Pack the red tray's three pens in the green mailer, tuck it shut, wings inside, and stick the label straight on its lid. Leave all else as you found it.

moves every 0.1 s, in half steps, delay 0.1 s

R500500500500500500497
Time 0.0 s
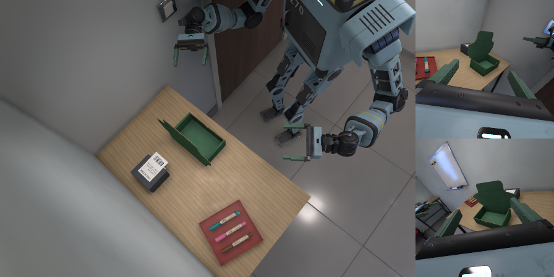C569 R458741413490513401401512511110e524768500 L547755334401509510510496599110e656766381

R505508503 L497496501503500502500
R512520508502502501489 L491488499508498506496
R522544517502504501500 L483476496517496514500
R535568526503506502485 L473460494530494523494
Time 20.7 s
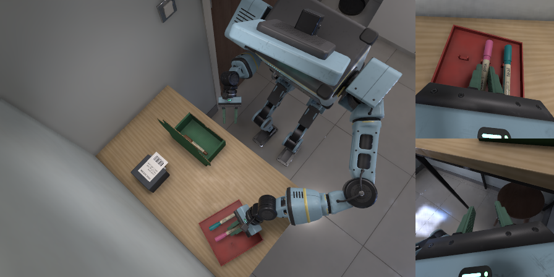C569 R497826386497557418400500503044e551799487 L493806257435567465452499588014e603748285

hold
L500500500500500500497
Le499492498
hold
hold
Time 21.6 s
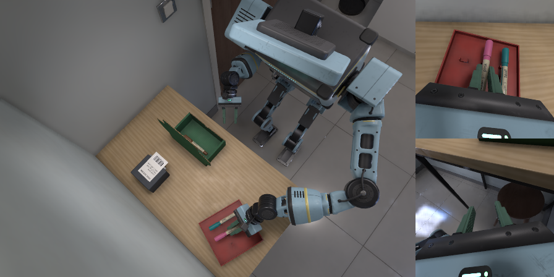C569 R496826386497557418400500503044e551799487 L493799258435568466454501589014e603743284

L512422560503524479500
L515422586506532474500e505430494
L520428600506534474500e501434497
L520436607506534477500e500446500
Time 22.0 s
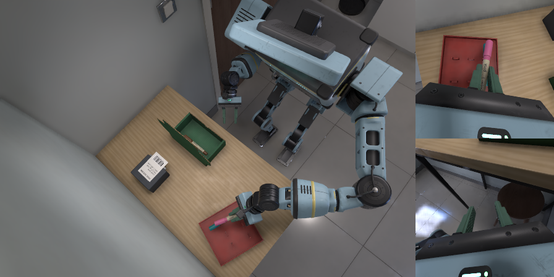C569 R496826386497557418400500503044e551799487 L495784272441578479471504596014e605733282

L517442614505532482500e494458502
L512448618504532485500e483464504
L505456622505532487500e473468506
L497460623505532489500
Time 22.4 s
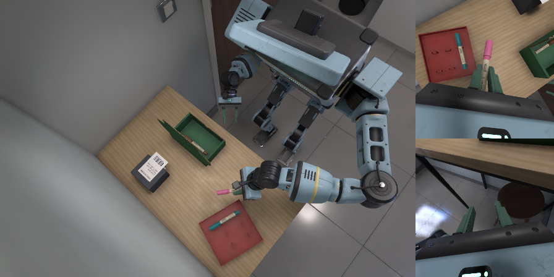C569 R497826386497557418400500503044e551799487 L499771300449586496498504600014e602721283

L486470625503532491500
L476480625503532493500
L462492622502534496500
L449502614500536500500e418494529
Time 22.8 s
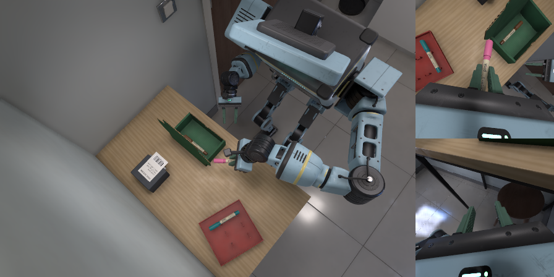C569 R497826386497557418400500503044e551799487 L496766324454588508520502598014e593718285

L435512604498536501500
L424522595498536501500
L415534584498536504500
L407538570496534505500
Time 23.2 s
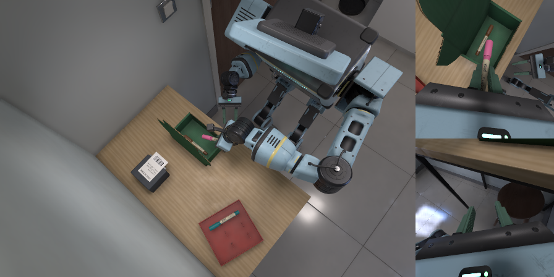C569 R497826386497557418400500503044e551799487 L478771348458588520549504587014e568721297

L409540555496532505500
L418542543496528505500
L445542525496518505500
L471540510498508504500
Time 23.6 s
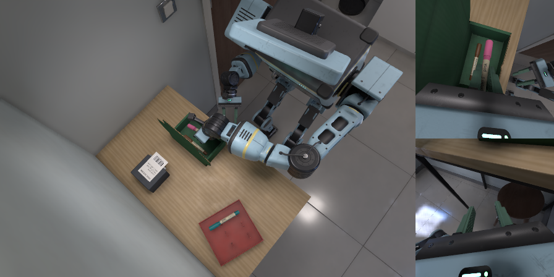C569 R496826386497557418400500503044e551799487 L462780359460588526565507576014e553729309

L487530499
L496518498498500501500
L499508498
hold
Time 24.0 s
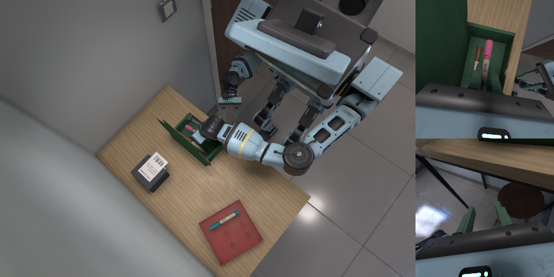C569 R497826386497557418400500503044e551799487 L460785359460588525566509575014e552732311

hold
hold
L498514501
L495530503
L495554503
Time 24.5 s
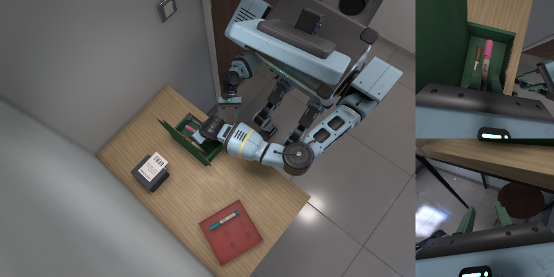C569 R497826386497557418400500503044e551799487 L460787359460588525566509575014e551734311

L497568502
L501568502e497532507
L503556498e499524503
L503542498
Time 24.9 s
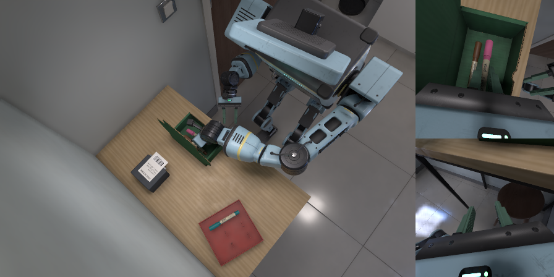C569 R497826386497557418400500503044e551799487 L459800359460588525566508575014e551741313

L503530498500500500507
L503518498
L502506499
hold
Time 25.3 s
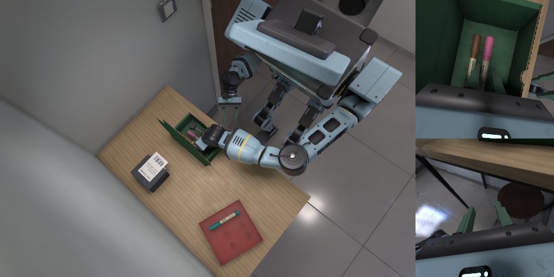C569 R496826386497557418400500503044e551799487 L460806359460588525566509575021e551743313

L500500500
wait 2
L500486500
L500466500
L500438500
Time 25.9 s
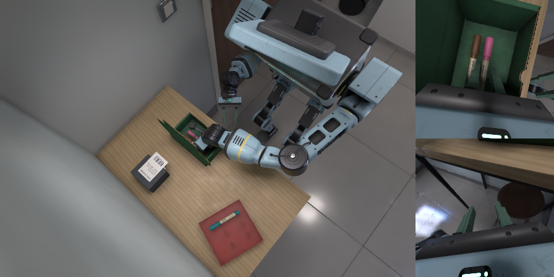C569 R496826386497557418400500503044e551799487 L460803359460588525566509575021e551741312

L503420498503498501507
L523418480510486500500
L548432457517470500507
L564460430517460503500
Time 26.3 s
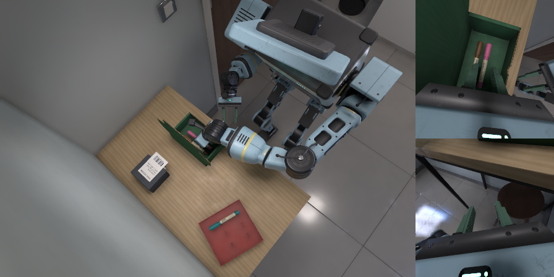C569 R496826386497557418400500503044e551799487 L465786354456586526557504582034e558733304

L572486410512454507500
L568504398507452507500e599492435
L560512392506454508500e595498448
L553516386501456509500
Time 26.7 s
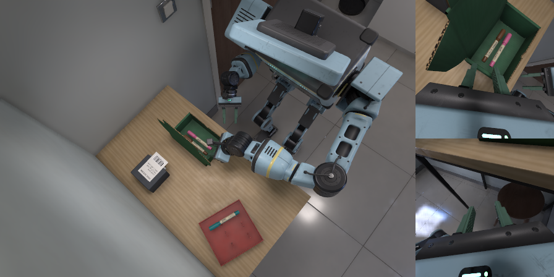C569 R497826386497557418400500503044e551799487 L480785333444581514525500597034e579731290

L548518383500456510500
L539516379498456511500
L533516378498456511500
L529516376498456511500e560520488
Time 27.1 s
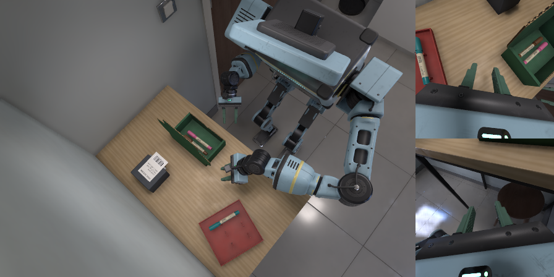C569 R497826386497557418400500503044e551799487 L489789306436576494492501600034e596736284

L525514377497458514500e550516492
L520512383497462514500
L516510395496466512500
L510506418497474509500
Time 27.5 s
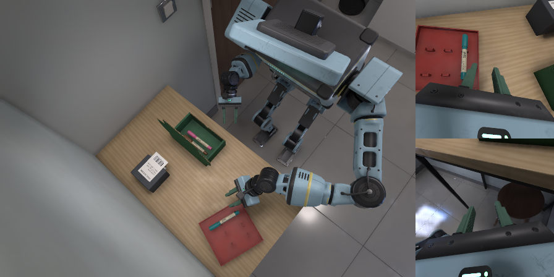C569 R497826386497557418400500503044e551799487 L493791281433569474463500593034e605740283

L506504441497480507500
L502502464498488504500
L501502480498494501500
hold
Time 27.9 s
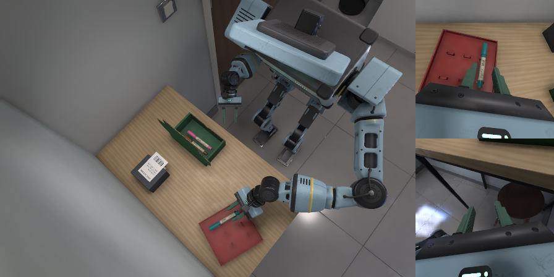C569 R497826386497557418400500503044e551799487 L494792272434567466454500589034e606742283

L499500498500498500500
L500500500
hold
L500502500
L494508499
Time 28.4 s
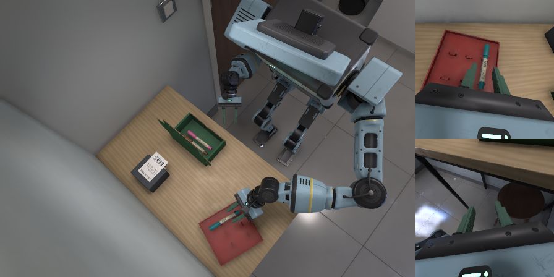C569 R497826386497557418400500503044e551799487 L494792271434567465453500588034e606742283

L489518498e487504502
L482532495500498500500e479510505
L476540490
L476542490500498500500
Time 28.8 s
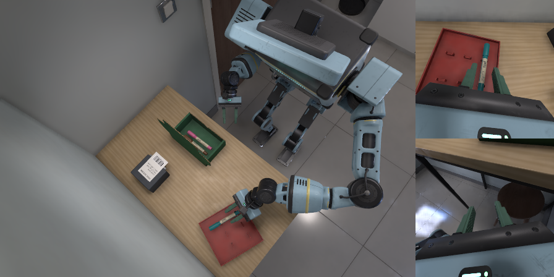C569 R497826386497557418400500503044e551799487 L491797270435567465452500588034e602745284

L480538489
L484530491
L488522493
L495512496
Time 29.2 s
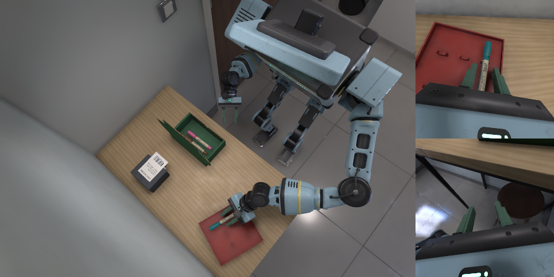C569 R497826386497557418400500503044e551799487 L487805268435567464452500588034e597749286

hold
hold
L500500500500500500477
hold
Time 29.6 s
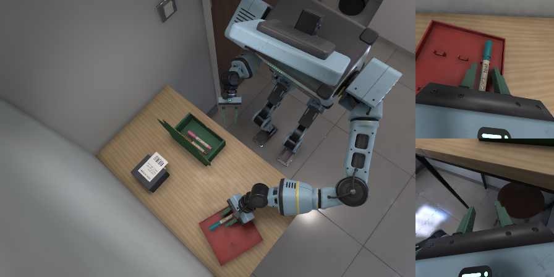C569 R497826386497557418400500503044e551799487 L486806268435567464452500588034e597749286

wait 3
L500500500500500500497
hold
hold
L498486501
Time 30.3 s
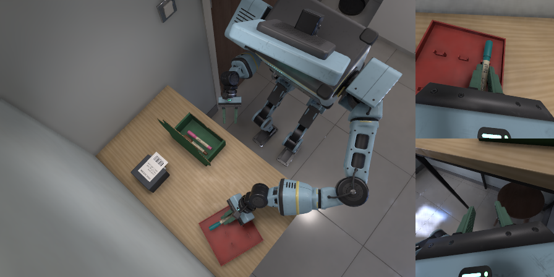C569 R497826386497557418400500503044e551799487 L486806268435567464452500588014e597749286

L499468503
L504442509501508502500e514462488
L510426525503520501500e530446484
L517412546504534502500e542440484
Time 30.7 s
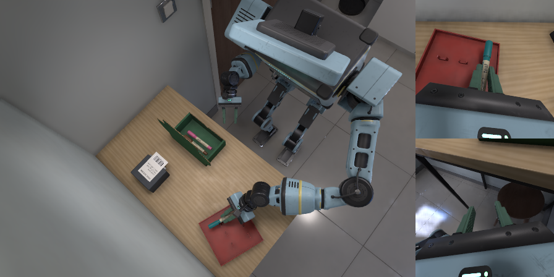C569 R496826386497557418400500503044e551799487 L487794271432567469458499591014e600742284

L523408569506546501500
L522408582504548502500
L516412588502548503500
L510420597501546502500
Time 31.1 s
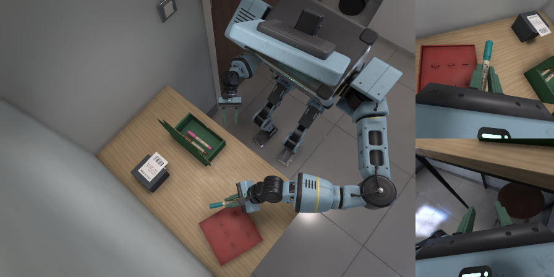C569 R497826386497557418400500503044e551799487 L492775287425566495491497600014e610731282

L504426601501542502500e503462501
L496438609500538500500e482466502
L488450614496534498500e465468505
L479466618494532495500
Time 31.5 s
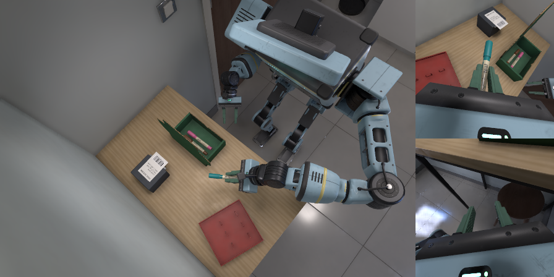C569 R497826386497557418400500503044e551799487 L492762307426566514516497599014e609725282

L469478618494530495500
L461502613493528490500
L455516608491526487500e399482530
L450528601490526485500
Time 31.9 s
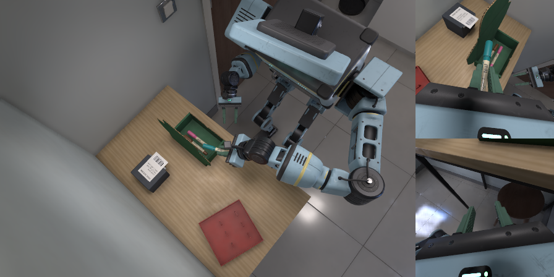C569 R497826386497557418400500503044e551799487 L485760333435571526538501593014e594720285

L447540596489526483500
L442554590489526481500
L444560581489524481500
L448560569490522482500
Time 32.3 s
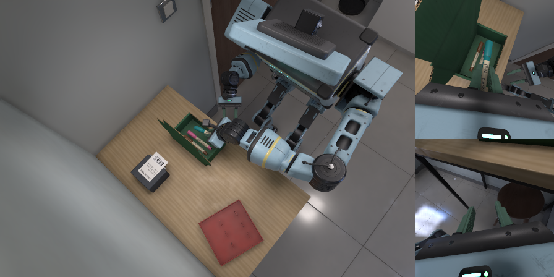C569 R496826386497557418400500503044e551799487 L472771355453583531557502582014e564721299

L455556555492520484500
L470550535495514489500
L487542516497508495500
L495530503499502498500
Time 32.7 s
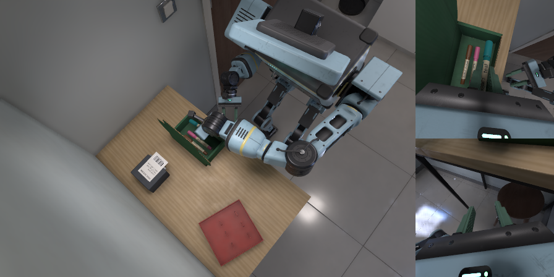C569 R496826386497557418400500503044e551799487 L465783364465588531566500575014e552727310

L498518501
hold
hold
hold
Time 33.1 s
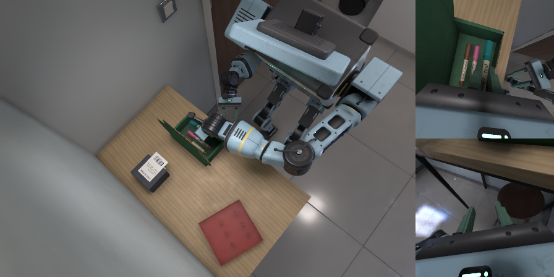C569 R496826386497557418400500503044e551799487 L464785364465588531566500575014e552729310

L500514500
L498532504e496510505
L498554504
L499568503
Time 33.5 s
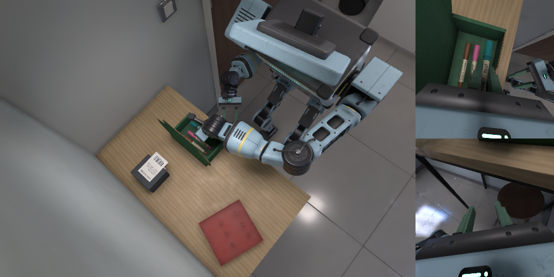C569 R496826386497557418400500503044e551799487 L464791365465588531566500575014e551731311

L503570501
L503556498
L503544498
L503530498500502500507
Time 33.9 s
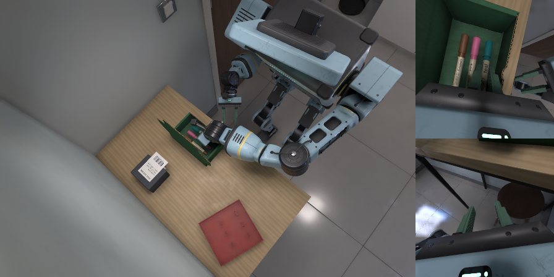C569 R497826386497557418400500503044e551799487 L465804364465588532566500575013e551739312

L503516498
hold
hold
L500500500
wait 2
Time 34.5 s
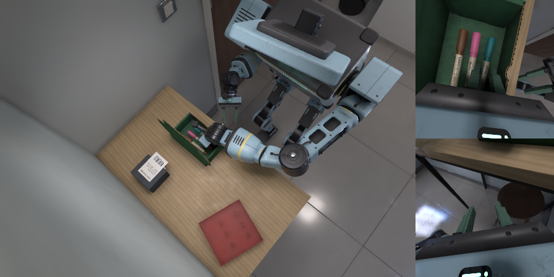C569 R497826386497557418400500503044e551799487 L465806364465588532567500575021e551740312

L498484501
L498466501
L499438498
L502414496503500501504
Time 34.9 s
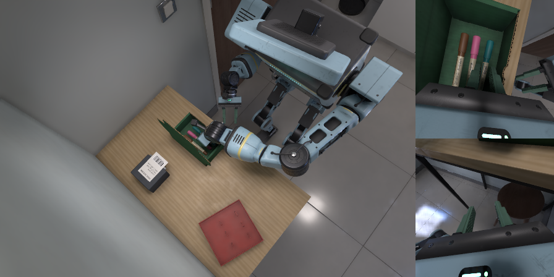C569 R496826386497557418400500503044e551799487 L465799364465588532567500575021e552736311

L510396486516502506500
L519392470531506513505
L530398448536506517500
L537408429532502519500
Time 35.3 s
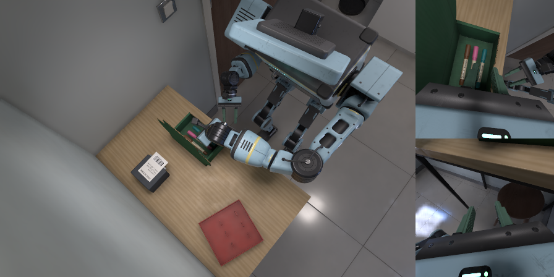C569 R497826386497557418400500503044e551799487 L469776358459578548569492572029e562733301

L534420414523500520500e584510443
L524430404517498522500e578508454
L510444401512496521500
L498456405506496520500
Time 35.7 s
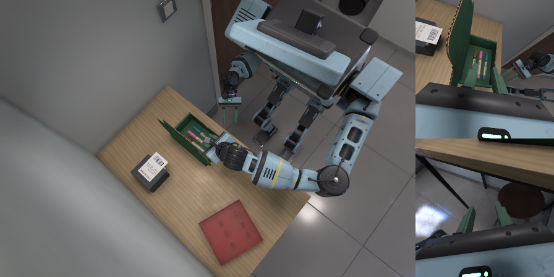C569 R497826386497557418400500503044e551799487 L474762340448564556569493572029e576734292

L488470426501496516500
L487482446500496510500
L489488466500498507500
L494494480
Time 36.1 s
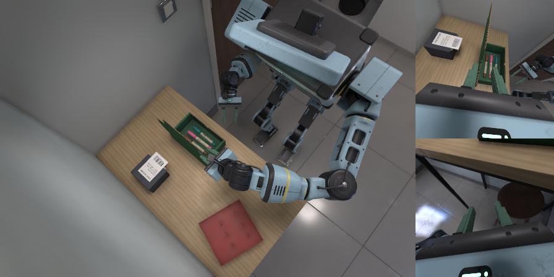C569 R496826386497557418400500503044e551799487 L472755325440557556568499573029e581737289

L497498492
hold
hold
hold
L493508507498500501500
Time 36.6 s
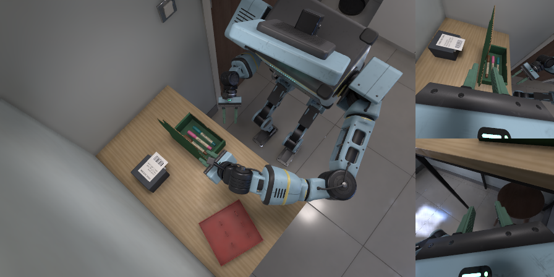C569 R497826386497557418400500503044e551799487 L472755324440557556568499573029e581737289

L484518518498498501500
L471530529498498501500
L460538537
L455544540
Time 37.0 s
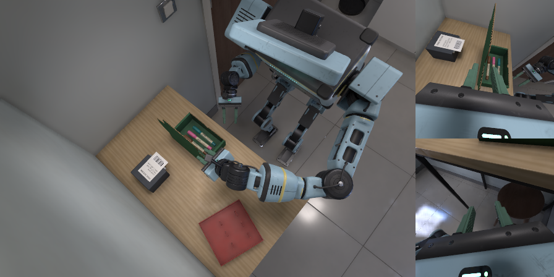C569 R497826386497557418400500503044e551799487 L467760328439557555567501574029e576739292

L457542539
L465532531
L477522520500500500471
L490510510
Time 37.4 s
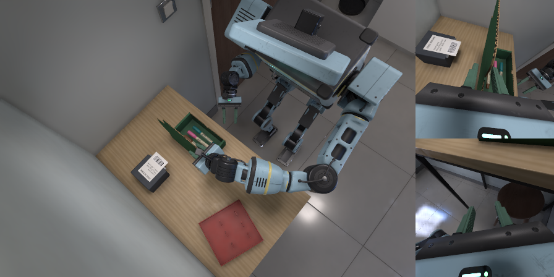C569 R496826386497557418400500503044e551799487 L459767335439557555567501574029e569742296

hold
hold
hold
hold
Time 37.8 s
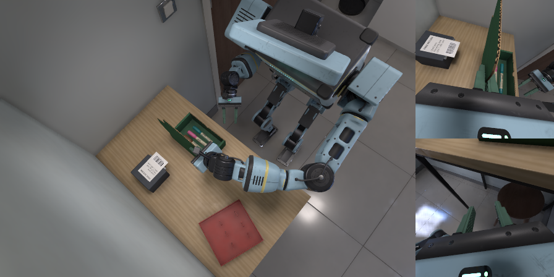C569 R497826386497557418400500503044e551799487 L458769337439557555567501574003e568743297

L503500498
L510500490
R500498500 L521500481
R497488495501496497500 L536500468
R493474490498492494500 L547500459
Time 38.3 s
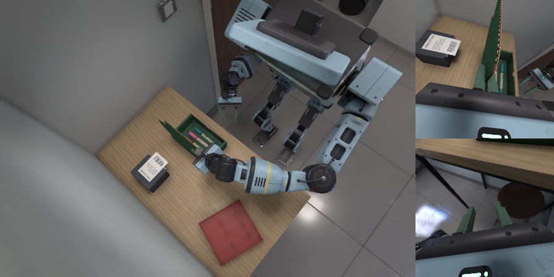C569 R496826386497557418400500503044e550800486 L461769334439557555567501574003e573743295

R485448481498488489500 L551498454
R478426474497482485500 L553498454
R470410467494476480500 L553500454e554498476
R465400463491472477497 L551500454
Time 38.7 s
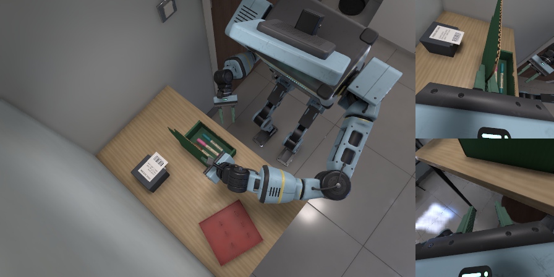C569 R493813381512555417401509492044e532807480 L472768324439557555567501574003e584744289

R461398464491470477500 L551500454
R456398464493470478500 L550500456
R448404465491470480500 L540500463
R438410465489468481500 L528500476
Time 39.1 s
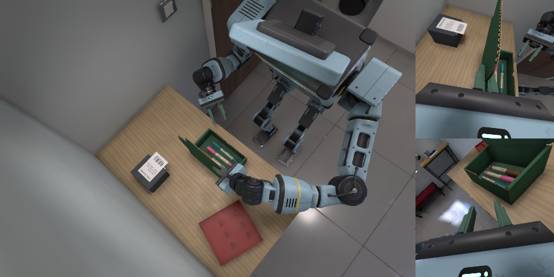C569 R485794374535547419407523472041e507809468 L482768315439557555567501574003e593744286

R425426464487466485500e388464414 L512500489
R414444459487466492500e390450430
R409468451489470505500e391436446
R405486446491474516500e404430444
